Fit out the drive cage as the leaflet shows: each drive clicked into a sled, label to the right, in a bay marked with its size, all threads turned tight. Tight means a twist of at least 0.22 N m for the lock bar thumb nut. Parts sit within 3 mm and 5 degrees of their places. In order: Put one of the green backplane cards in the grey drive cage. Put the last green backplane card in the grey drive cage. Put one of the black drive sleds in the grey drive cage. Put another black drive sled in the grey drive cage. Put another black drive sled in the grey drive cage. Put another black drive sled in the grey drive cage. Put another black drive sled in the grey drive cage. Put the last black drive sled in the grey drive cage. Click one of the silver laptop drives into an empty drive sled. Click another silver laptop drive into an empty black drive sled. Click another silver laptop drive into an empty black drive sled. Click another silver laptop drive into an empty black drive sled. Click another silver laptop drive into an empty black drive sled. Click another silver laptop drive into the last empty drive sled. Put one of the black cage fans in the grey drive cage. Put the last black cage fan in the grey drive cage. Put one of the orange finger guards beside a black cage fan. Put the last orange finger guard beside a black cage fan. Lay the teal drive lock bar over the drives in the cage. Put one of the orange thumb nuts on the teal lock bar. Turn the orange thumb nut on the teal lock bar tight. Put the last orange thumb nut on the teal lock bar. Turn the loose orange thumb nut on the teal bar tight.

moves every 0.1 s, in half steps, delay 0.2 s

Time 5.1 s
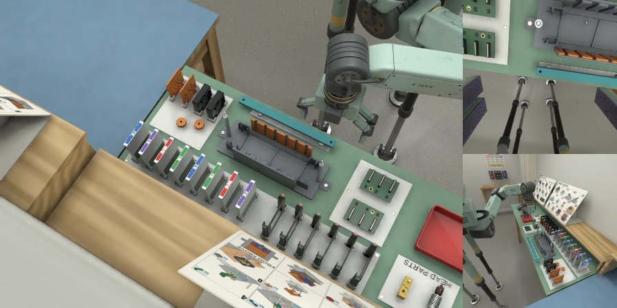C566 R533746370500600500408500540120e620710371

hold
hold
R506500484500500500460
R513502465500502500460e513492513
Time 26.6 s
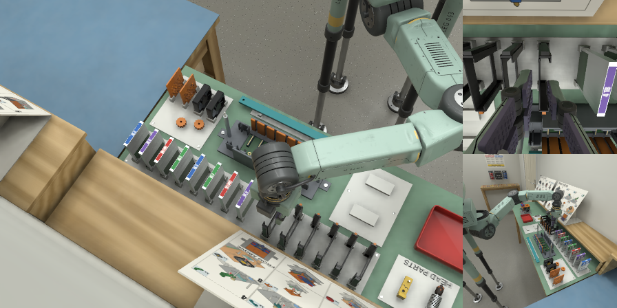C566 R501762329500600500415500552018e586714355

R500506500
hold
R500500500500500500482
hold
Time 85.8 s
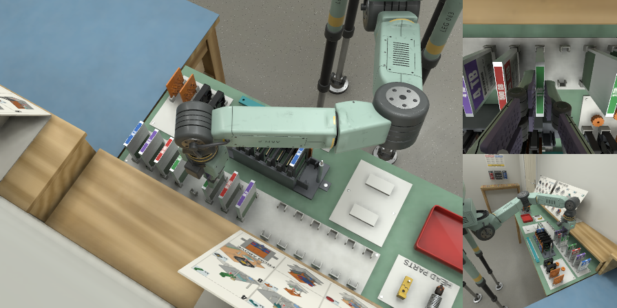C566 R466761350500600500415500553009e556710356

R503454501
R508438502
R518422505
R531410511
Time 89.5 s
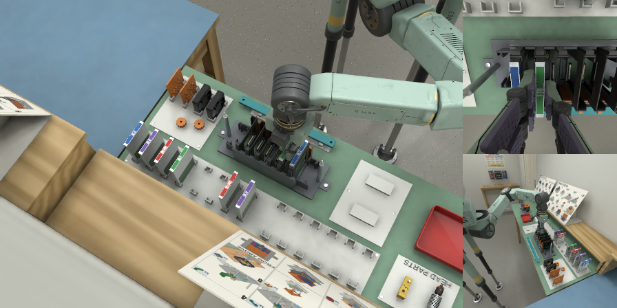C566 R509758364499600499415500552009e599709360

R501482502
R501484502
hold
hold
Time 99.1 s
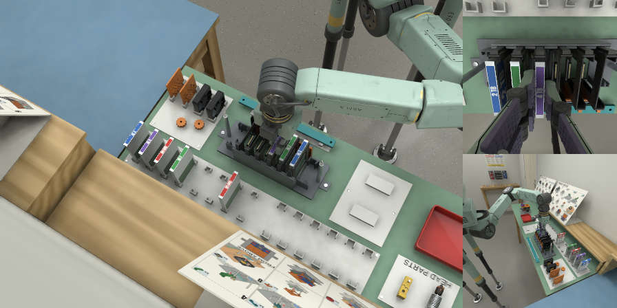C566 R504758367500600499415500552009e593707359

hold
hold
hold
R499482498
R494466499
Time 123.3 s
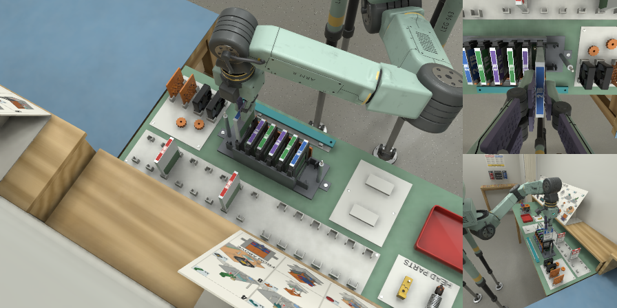C566 R486736378500600500415500552009e571700359

R499508503
R501516502
R501522502
R500530500
R500542500
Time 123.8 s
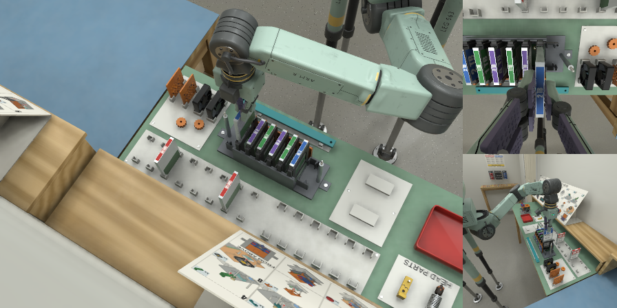C566 R486737378500600500415500553009e571701358

R500550500
R500554500
R500556500e507520493
R500548500
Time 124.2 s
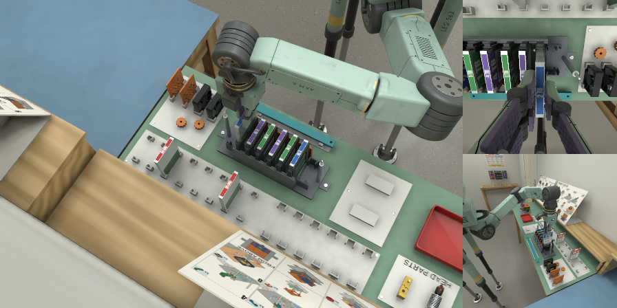C566 R486746378500600500415500552009e572705357

R500538500
R500528500
R500524500
R500522500
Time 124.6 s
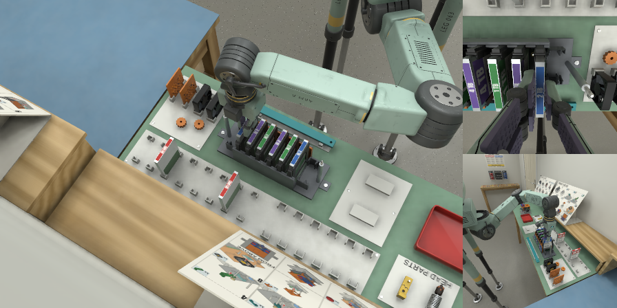C566 R486757378500600500415500552009e572709355

R500524500
R500526500
R500524500502498499500
R500514500
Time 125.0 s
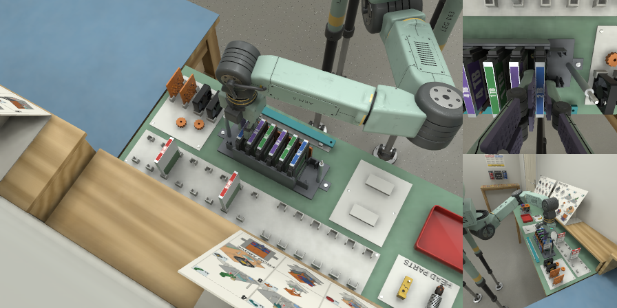C566 R486759378500600499415500552009e572710355

R500502500
R501490502
R501482502
R501482502
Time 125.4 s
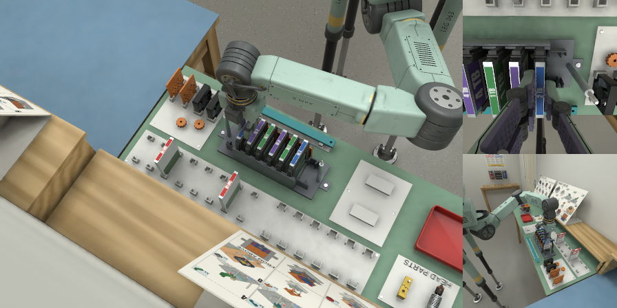C566 R486759378500600499415500552009e573710355

hold
hold
hold
R501504502
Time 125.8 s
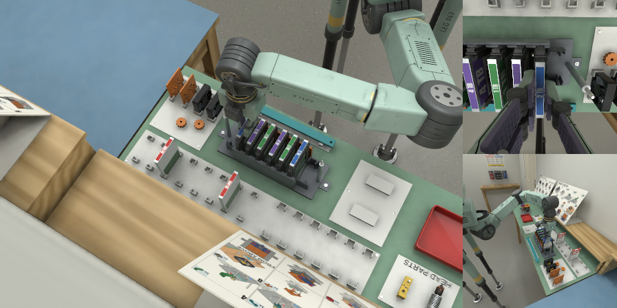C566 R486756378500600499414500552009e573709355

R500510500
R500512500
R501512502502500499510
R501508502500500500505
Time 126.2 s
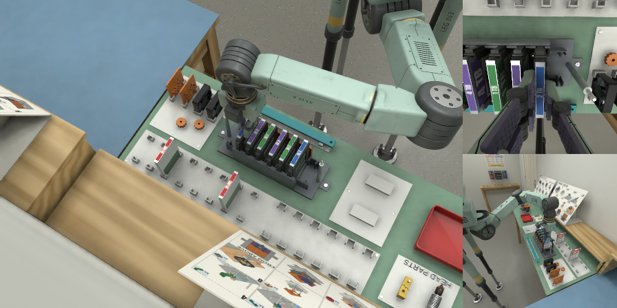C566 R486758378500600500414500552009e573710355

hold
hold
hold
hold
R500484500
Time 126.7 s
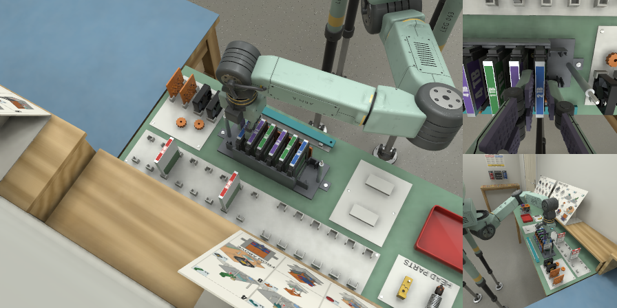C566 R486759378500600500414500552014e573710355

R498466501
R494448506500498500500
R487440513500490500540
R469458533500466500540
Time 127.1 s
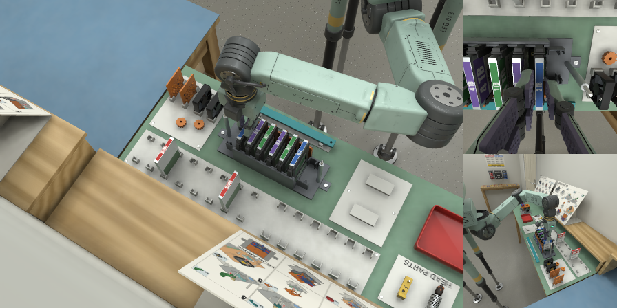C566 R486754378500600500414500552014e572709355

R454482550500442500540e441478513
R449496553500430500540e436486512
R449504550500426500540e435500507
R456512546500426500535e443500509
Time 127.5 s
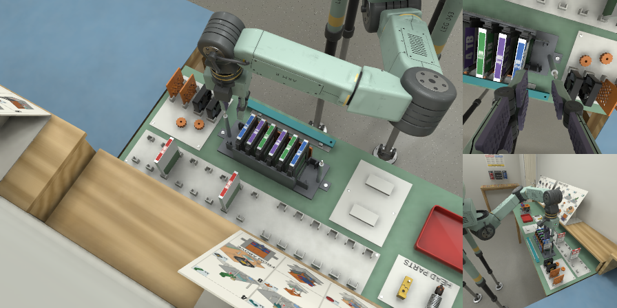C566 R478746386500600500403500523033e565702358

R458518545501426502500e447512507
R459524544501426502500e450512507
R459530544500426500500e447520507
R458532545500426500500e446514512
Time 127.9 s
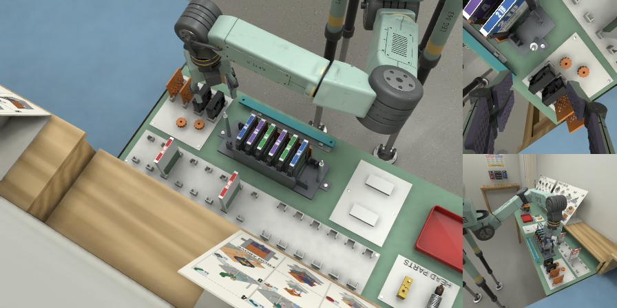C566 R469749397500600500405500468068e551702360

R456536546499430503500e446518512
R462540540499442503500e450530507
R470548534500456500500
R480546520500474500500
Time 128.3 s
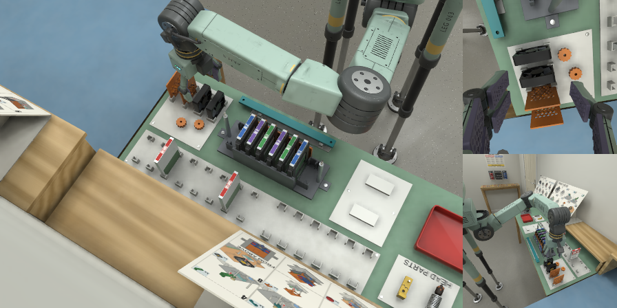C566 R459756406500600500435500424072e539706362

R491536508
R499520503
hold
hold
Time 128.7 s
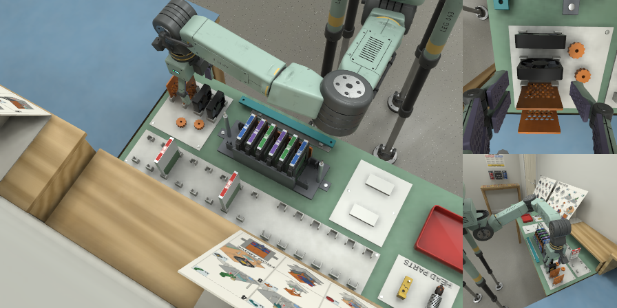C566 R456766410501600500448500414072e532710363

R499514498
R499532498501502502500
R500538500
R500534500
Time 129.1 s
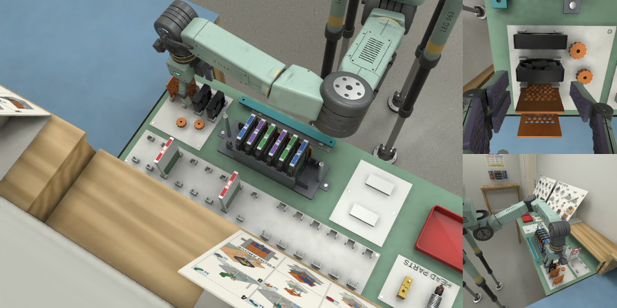C566 R455768410500600500448500415072e532711363

R500520500
hold
hold
R500498500500500500460
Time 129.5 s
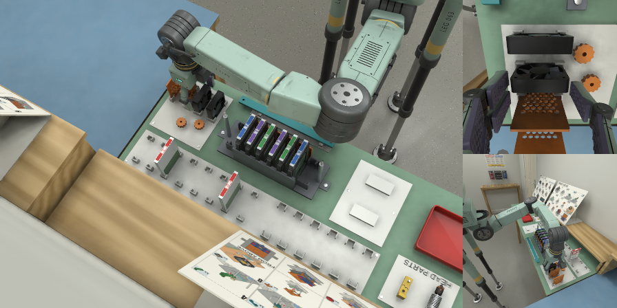C566 R455774410500600500447500415072e532714362

R500500500500500500460
R500500500500500500460
R500500500500500500460
R500500500500500500460
R500500500500500500490
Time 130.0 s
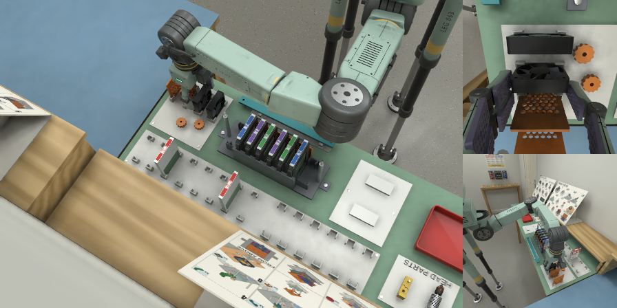C566 R455774410499600500448500415060e532714362

R500500500500500500490
R500500500500500500490
hold
hold
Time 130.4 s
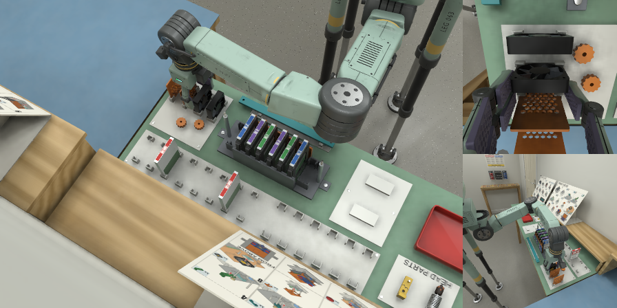C566 R455774410499600500448500415059e532714362

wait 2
R500486500
R500470500
R500450500
R501434497
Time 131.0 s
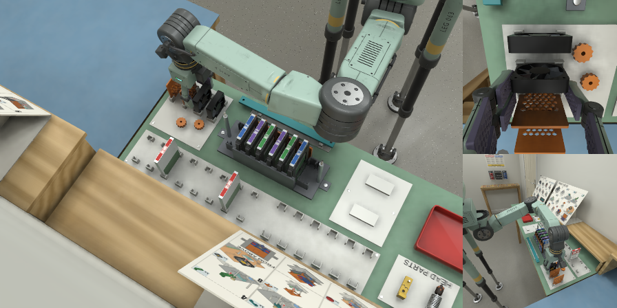C566 R455772410499600500447500415059e533714362

R509418489
R521410477
R534416458
R546428443
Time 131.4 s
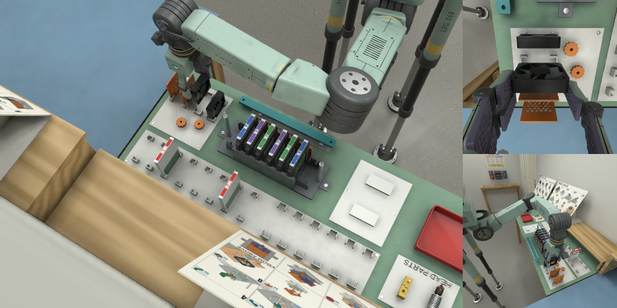C566 R457756408499600500447500415059e534708364

R552436434
R556444432
R557466431
R556488432
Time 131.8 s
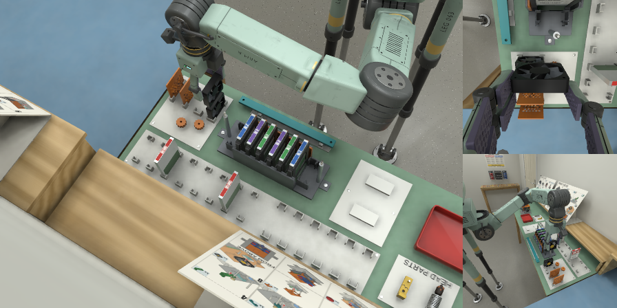C566 R467740396499600500447500415059e547702361

R541514449
R523536473
R509548489
R502552496
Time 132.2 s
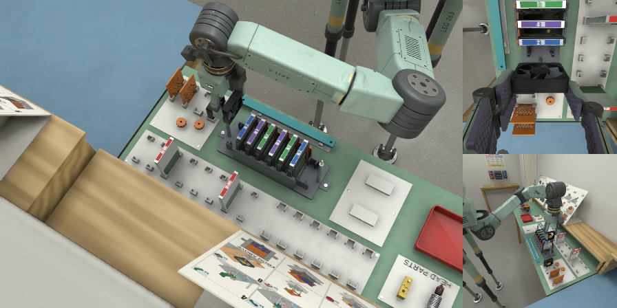C566 R478740384499600500448500415059e560703358

R500550500
R498552501
R500550500
R500548500e501528490
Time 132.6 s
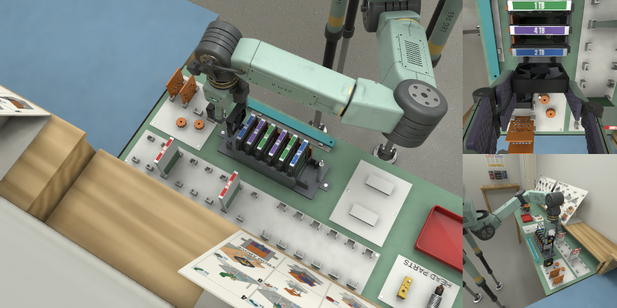C566 R478751383500600500448500415059e562708356

R500542500
R500536500
R500520500
R500506500
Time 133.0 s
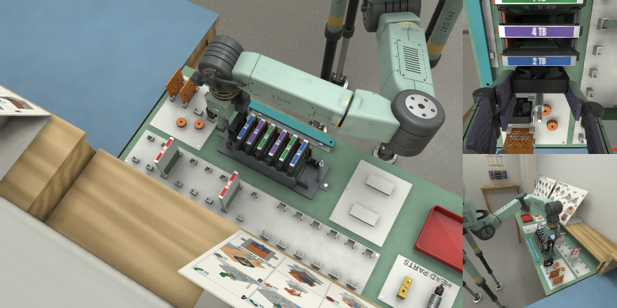C566 R478761383500600500448500415059e563714354

hold
hold
R501506502
R501514502
R500522500
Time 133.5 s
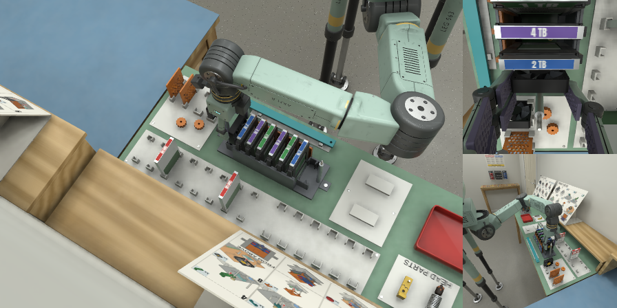C566 R478763383499600500448500415059e563715353

R500526500
R500530500
R500532500
R500528500
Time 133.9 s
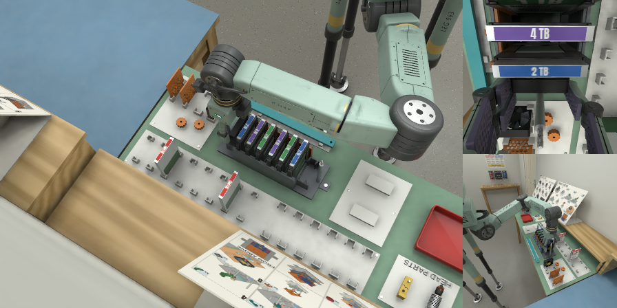C566 R478768383500600500448500415059e563717353

R500520500
hold
hold
R500506500499498498510
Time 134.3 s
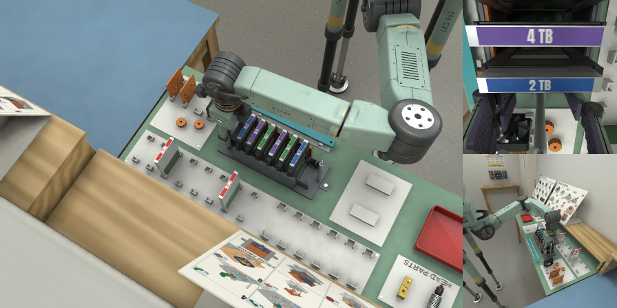C566 R478773383499600500448500415059e563720352

R500506500499498498507
R500504500500500500500
hold
hold
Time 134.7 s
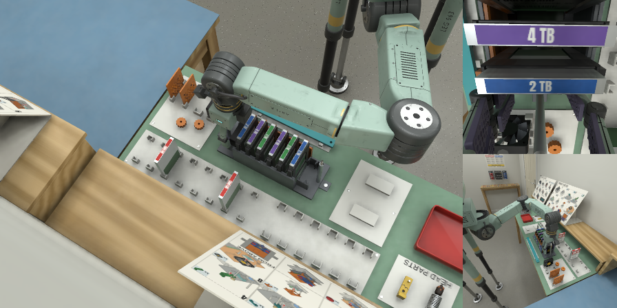C566 R478774383500600500448500415066e563720352

R500500500
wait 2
R500482500
R500462500
R500440500
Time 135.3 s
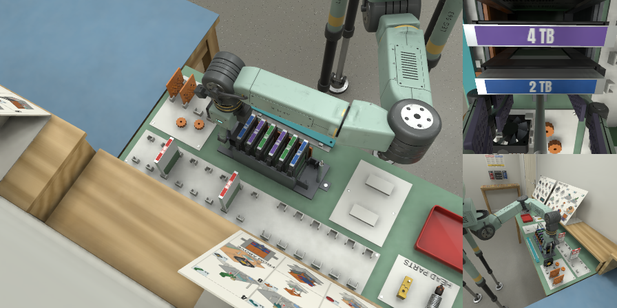C566 R478773383500600500448500415066e563720352

R500424500
R498410504
R494410513
R480436542
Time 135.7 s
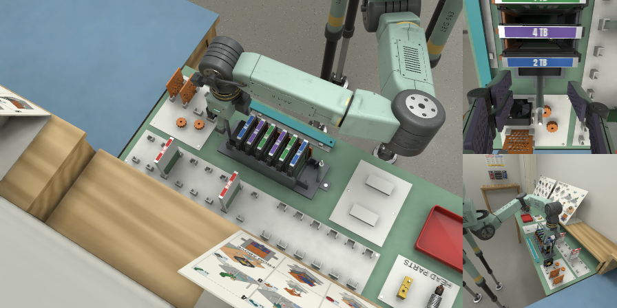C566 R478758383500600500448499415066e563714354

R466470568502500499506
R463500578
R469520569500500500500
R480536542
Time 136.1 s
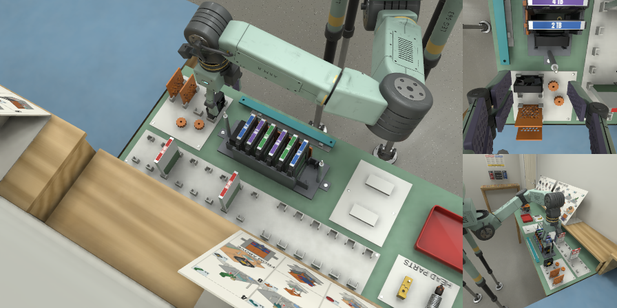C566 R473747394500600500448500415067e556705358

R492550517
R498554504
R500554500
R500548500
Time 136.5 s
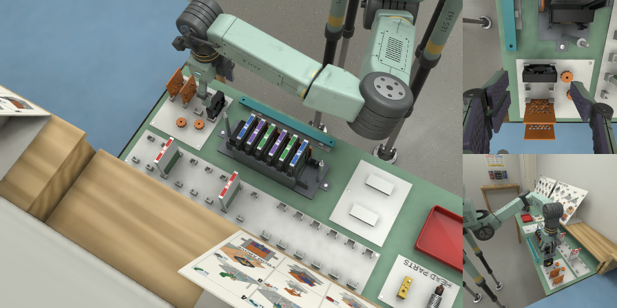C566 R469756402500600500448500415072e548706359

R500540500
R500524500
hold
hold
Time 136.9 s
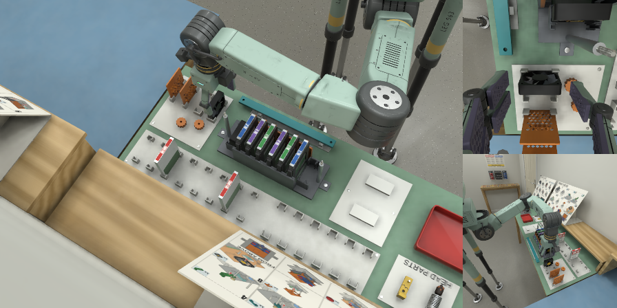C566 R469765402500600500448500415072e548711357

hold
R500516500
R499530498
R501538497
R502534499
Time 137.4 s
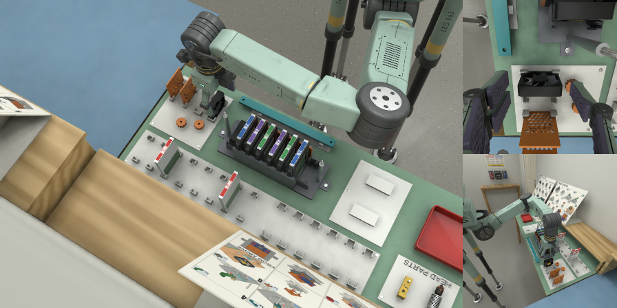C566 R469767402500600500448500415072e548712357

R500520500
hold
R500500500
R500500500500500500460
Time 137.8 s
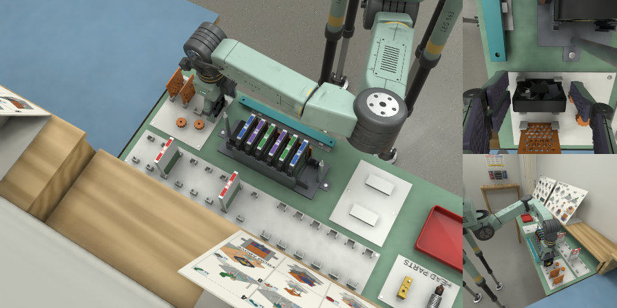C566 R469774401500600500448500415072e547715356

R500500500500500500460
R500500500500500500460
R500500500500500500460
R500500500500500500460
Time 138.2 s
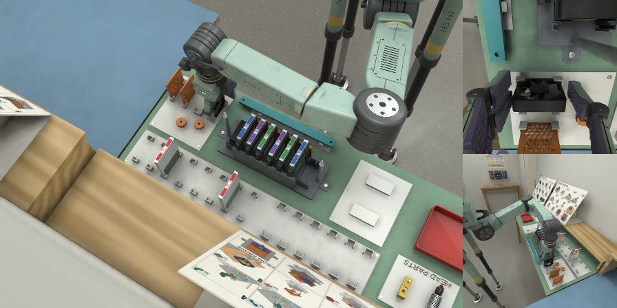C566 R469774401500600500448500415063e547715356

R500500500500500500490
R500500500500500500490
R500500500500500500490
hold
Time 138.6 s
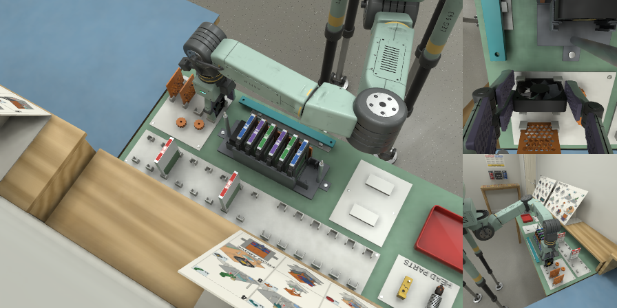C566 R469774401500600500448500415059e547715356

hold
R500486500
R500468500e501494502
R500444500
R500426500
